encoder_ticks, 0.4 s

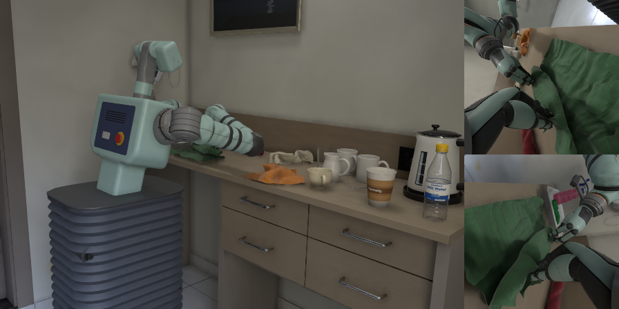R joints 81 26 -52 102 73 -84 15, 532 90 895, 46 -5 -88, 11 99 0, 0, tips 16 36 106, 17 47 106, 6 43 108. L joints 61 82 -43 117 107 -54 -33, 538 222 895, 47 5 -88, -9 100 0, 0, tips 13 -35 106, 23 -41 105, 2 -41 107. Torso joints 151. Base. Camera -797 -1386 1259, 68 70 -20, 72 -70 2
2970,2348,1459,3211,2883,1094,2221,0,16,36,106,17,47,106,6,43,108,2740,2982,1564,3374,3268,1432,1674,0,13,-35,106,23,-41,105,2,-41,107,151,0,0,2048

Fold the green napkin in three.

2953,2346,1447,3227,2863,1095,2234,0,14,57,98,17,34,101,4,32,102,2715,2990,1563,3391,3247,1453,1672,0,15,-56,98,16,-30,100,4,-33,103,151,0,0,2048
